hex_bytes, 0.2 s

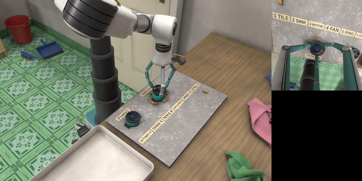R 99 707 759, 0 100 0, -85 0 -52, 57, tips 0 -32 199, 32 18 199, -30 18 199. Base. Camera 782, 0 69 73, 100 1 0

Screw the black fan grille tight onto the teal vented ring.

7EB7F585A8077F568FC25800800800800800800800800800800800800
